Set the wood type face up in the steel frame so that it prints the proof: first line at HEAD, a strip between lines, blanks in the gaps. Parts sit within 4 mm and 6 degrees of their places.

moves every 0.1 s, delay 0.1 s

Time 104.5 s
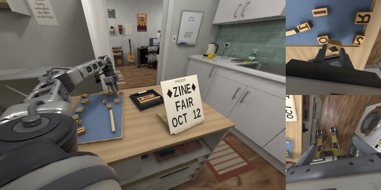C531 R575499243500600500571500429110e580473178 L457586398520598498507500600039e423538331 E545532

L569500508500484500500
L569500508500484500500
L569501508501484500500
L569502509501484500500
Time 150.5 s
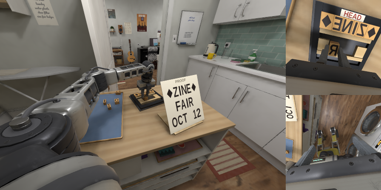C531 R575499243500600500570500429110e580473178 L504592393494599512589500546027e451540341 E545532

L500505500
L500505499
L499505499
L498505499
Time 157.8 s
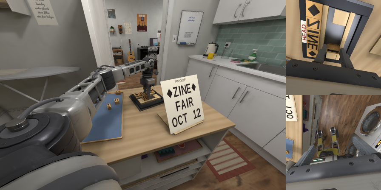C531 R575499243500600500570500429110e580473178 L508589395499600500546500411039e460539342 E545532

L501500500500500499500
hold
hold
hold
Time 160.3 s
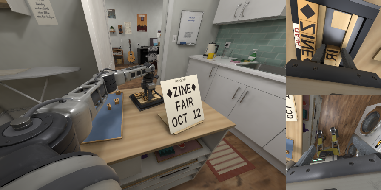C531 R575499243500600500570500429110e580473178 L509597395500600500546500411049e460542342 E545532

hold
hold
hold
L500497500
L499493500
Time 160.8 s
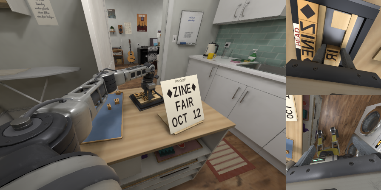C531 R575499243500600500570500429110e580473178 L509597395500600500546500411045e460542342 E545532

L497488500
L493486499500501500500
L481486498499503500500
L467487498499505500500
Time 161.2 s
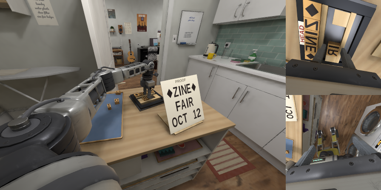C531 R575499243500600500570500429110e580473178 L507592395500600500545500411045e459540342 E545532

L451491497500508500500
L439496495500510500500
L432499494500511500500
L429500494500512500500
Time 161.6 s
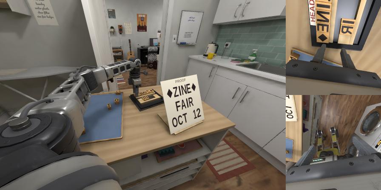C531 R575499243500600500570500429110e580473178 L484588393500600500533500406045e441539339 E545532

L427500494499512500500
L427500494499512500500
L428500494500512500500
L428500494500511500500
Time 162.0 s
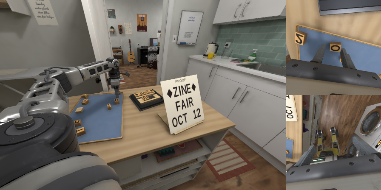C531 R575499243500600500570500429110e580473178 L453588391500600500516500401045e420537329 E545532

L428501494500511500500
L428502494500512501500
L430503494500512501500
L435505494499511500500
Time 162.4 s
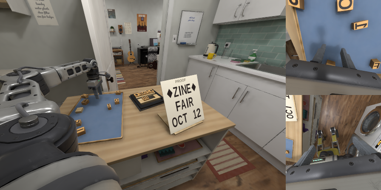C531 R575499243500600500570500429110e580473178 L421589388500600500498500400045e408534318 E545532

L446506495500509500500e493501493
L460505497500507500500
L476504498500504501500
L489503499500502501500
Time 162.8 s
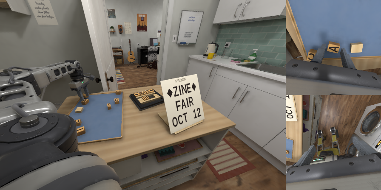C531 R575498243500600500570500429110e580473178 L400590386501600500486500401045e405533314 E545532

L496502500
hold
hold
hold
hold
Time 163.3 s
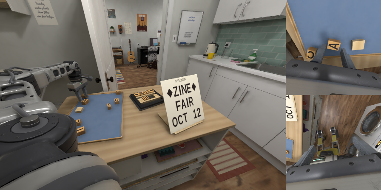C531 R575498243500600500570500429110e580473178 L398591386500600500485500401045e404533315 E545532

L501503500500500500507
L501507499
L501510499
L500511500
L500510500
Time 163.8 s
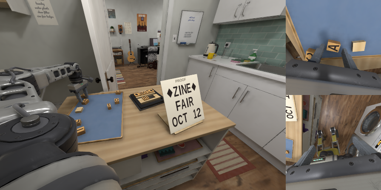C531 R575498243500600500570500429110e580473178 L399594386500600500485500401052e404533314 E545532

L500507500
hold
hold
hold
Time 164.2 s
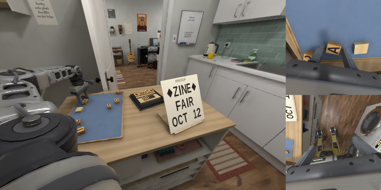C531 R575498243500600500570500429110e580473178 L399597386500600500485500401052e405533315 E545532

L500500500500500500481
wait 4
L500500500500500500494
hold
hold
L500496500
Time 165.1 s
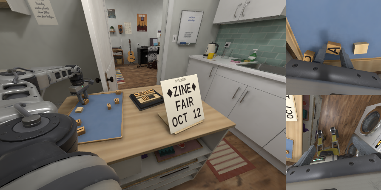C531 R575498243500600500570500429110e580473178 L399597386500600500485500401039e405533315 E545532

L500490500
L500484500
L501481500
L507481501500499500500
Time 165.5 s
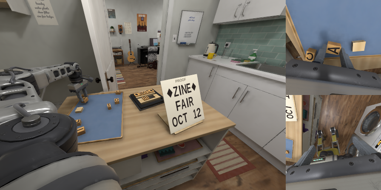C531 R575498243500600500570500429110e580473178 L399592386500600500485500401039e404533314 E545532

L516483502500497500500
L532488503500495500500
L546494505500493500500
L558499506499491500500
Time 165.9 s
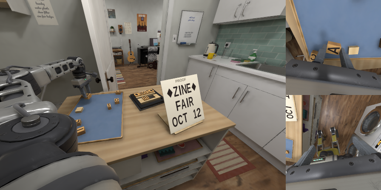C531 R575498243500600500570500429110e580473178 L409586387500600500491500400039e405532315 E545532

L567500507499490500500
L571500507500489500500
L572500508500489500500
L572501508500489499500e529506525
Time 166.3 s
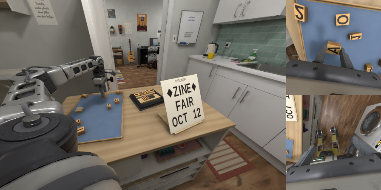C531 R575498243500600500570500429110e580473178 L438585390499600500506500400039e411534322 E545532

L573501508500488499500e534503526
L572500507500488500500e539502526
L572500507501489500500
L572500508501489500500
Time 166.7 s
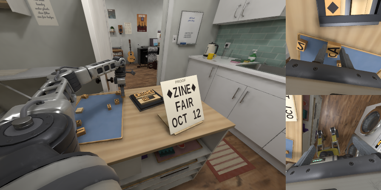C531 R575499243500600500570500429110e580473177 L469586393500600499523500403039e426537333 E545532

L571502508500489500500
L569503507500489500500
L563504507501490500500
L551505505501492499500
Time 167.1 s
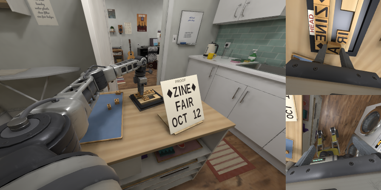C531 R575499243500600500570500429110e580473178 L500587396499600499539499408039e451539341 E545532

L537505504501494499500
L521504503500497500500
L510503501500499500500
hold
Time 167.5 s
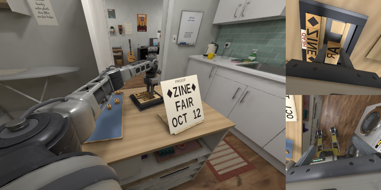C531 R575499243500600500570500429110e580473178 L514589398500600499546500411039e468539342 E545532

L500500500
hold
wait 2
L500501500
L500502500
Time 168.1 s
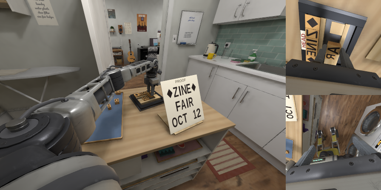C531 R575499243500600500570500429110e580473178 L514589398500600500546500411039e469539342 E545532

L500504500
L500505500
L500506500
L500506500
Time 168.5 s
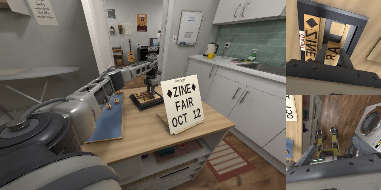C531 R575499243500600500570500429110e580473178 L514591398500600500546500411039e469540342 E545532

L500506500
L500506500
L500506500
L500505500
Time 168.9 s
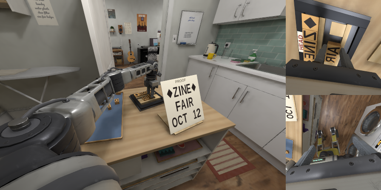C531 R575499243500600500570500429110e580473178 L514594398500600500546500411039e469541342 E545532

L499505499
L498505499
L498504499500499500500
L500503500
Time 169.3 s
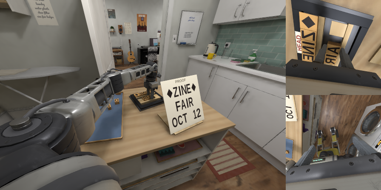C531 R575499243500600500570500429110e580473178 L514596397500600500546500411039e468542342 E545532

hold
hold
L500501500
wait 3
L500501500500500500510
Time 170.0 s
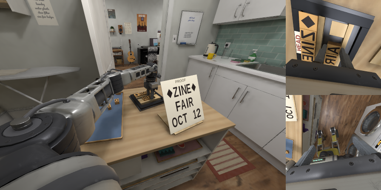C531 R575499243500600500570500429110e580473178 L514597397500600500547500412039e468542342 E545532

L500501500500500500506
hold
hold
hold
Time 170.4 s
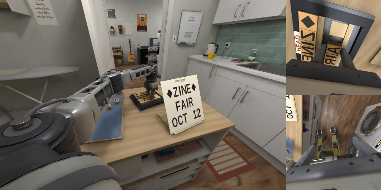C531 R575499243500600500570500429110e580473178 L514597397500600500547500412045e468542342 E545532

hold
L500496500
L500493500
L498489499
L495487497500498500500
L486486492500494500500
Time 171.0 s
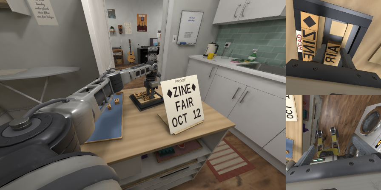C531 R575499243500600500570500429110e580473178 L513594397500600500546500411045e467541342 E545532

L476487486499490501500
L463492478499485501500
L453497472499481501500
L444499468499478501500
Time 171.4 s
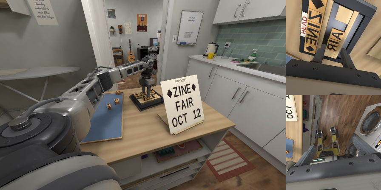C531 R575499243500600500570500429110e580473178 L503589391499600500559500419045e452540341 E545532

L441499465499476500500
L439500463498475500500
L439501463498475501500
L439500464498475501500
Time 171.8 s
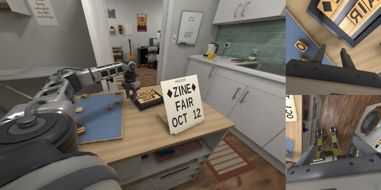C531 R575499243500600500570500429110e580473178 L478588377499600499583500444045e424538331 E545532

L439500464498475500500
L439500464498475500500e457487450
L439500464498475500500
L439501464498475500500
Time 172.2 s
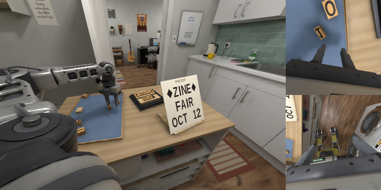C531 R575499243500600500570500429110e580473178 L452588361499600497598500479045e402531311 E545532

L439503464498475501500
L444504466498477500500e482493445
L449505470498479500500
L459505476499484500500
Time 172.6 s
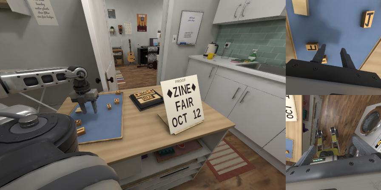C531 R575499243500600500570500429110e580473178 L426589346501600494599500515045e391527286 E545532

L470505482499488500500
L483504490499493500500
L492502496500497500500
L497501499500499501500
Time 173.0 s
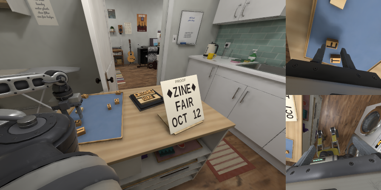C531 R575499243500600500570500429110e580473178 L413591338503600493594500534045e389525274 E545532

hold
L500500500
hold
L500501500500500500507
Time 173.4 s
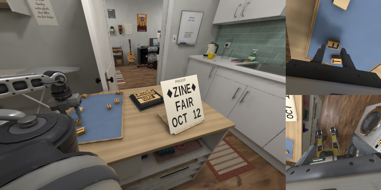C531 R575499243500600500570500429110e580473178 L412592338502600493594500535045e389525273 E545532

L500504500
L500507500
L500510500e499506500
L501512500
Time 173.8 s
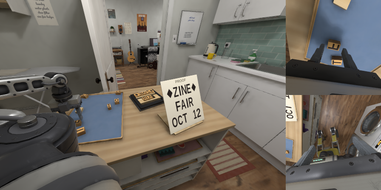C531 R575499243500600500570500429110e580473178 L412594337502600493594500535052e389525274 E545532

L501510500
L500507500
hold
hold
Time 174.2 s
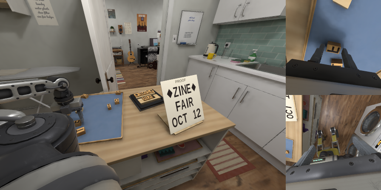C531 R575499243500600500570500429110e580473178 L412598337502600493594500535052e389527274 E545532

hold
L500500500500500500481
hold
hold
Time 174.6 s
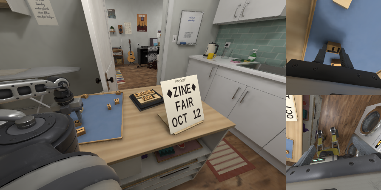C531 R575499243500600500570500429110e580473178 L412598337502600493594500535039e389527274 E545532

hold
L500500500500500500494
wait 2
L500496500
L500490500
L500484500
L501481500
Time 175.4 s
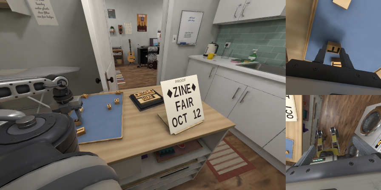C531 R575499243500600500570500429110e580473178 L412595338502600494594500535039e389526274 E545532

L506481503500497500500
L512483507500494500500
L523489514500490500500e502501519
L535494521500485500500e504504531
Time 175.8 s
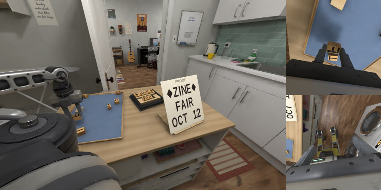C531 R575499243500600500570500429110e580473178 L416587340502600494591500541039e389524275 E545532

L547498528500479500500e508505543
L554500532500475500500e514506552
L559501535500473499500e519509555
L561500536500472499500e525513556
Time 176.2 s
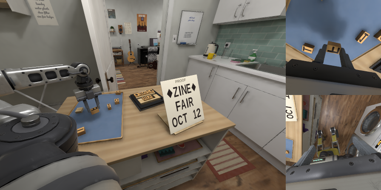C531 R575499243500600500570500429110e580473178 L437586352504600494574501568039e393526292 E545532

L562500536500472500500
L562500536501472500500
L562500537501472500500
L562500537500472500500
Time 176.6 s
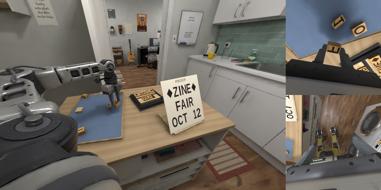C531 R575499243500600500570500429110e580473178 L464586368506600497540501592039e406532316 E545532

L562500537500472500500
L562500537501472500500e560512536
L562501537501472500500e562507528
L561501536502472500500
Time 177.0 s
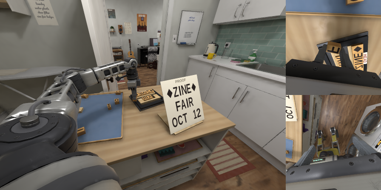C531 R575499243500600500570500429110e580473178 L491586383507600498499502600039e430540335 E545532

L556503534501474500500
L550504531501477500500
L539504525501482500500
L528504518502487500500
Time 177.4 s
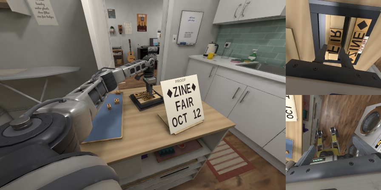C531 R575499243500600500570500429110e580473178 L514588397507600501463502593039e460541342 E545532

L515503511502492500500
L506502507501496500500
hold
hold
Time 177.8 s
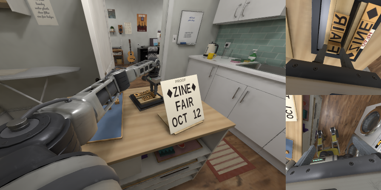C531 R575499243500600500570500429110e580473178 L521589401506600503453501588039e475540341 E545532

hold
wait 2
L500501500
L501502500
L501503500
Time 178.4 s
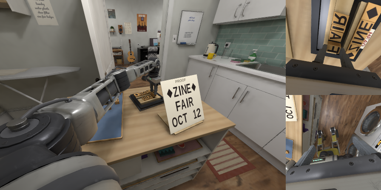C531 R575499243500600500570500429110e580473178 L520589401506600503454501589039e475540341 E545532

L501504500
L500505500
hold
L499501500
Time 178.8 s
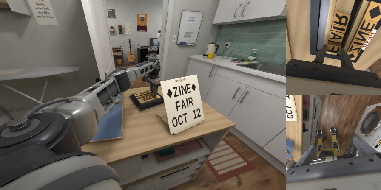C531 R575499243500600500570500429110e580473178 L521591401506600503454501589039e475540341 E545532

L498500499
L498500499
L499500499
L500502499
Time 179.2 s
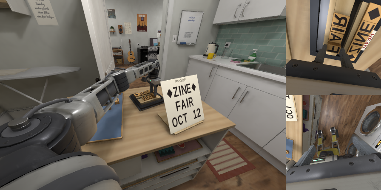C531 R575499243500600500570500429110e580473178 L520591401506600503454501589039e474541341 E545532

L500504500
L499505500
L499507500
L499509500
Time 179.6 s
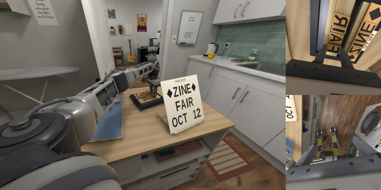C531 R575499243500600500570500429110e580473178 L520592401507600503454500589039e473541341 E545532

L500501501500500500500
L500500501
hold
hold
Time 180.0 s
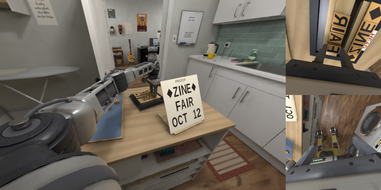C531 R575499243500600500570500429110e580473178 L520592401507600503454500589039e473541341 E545532

hold
hold
L500500499500500501500
L500499499
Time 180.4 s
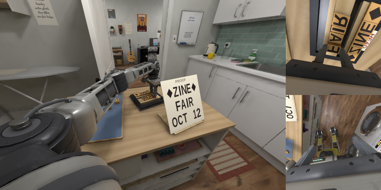C531 R575499243500600500570500429110e580473178 L520592401507600503454500589039e473541341 E545532

L500498500499501501500
L499498500
L499499499
L499500499
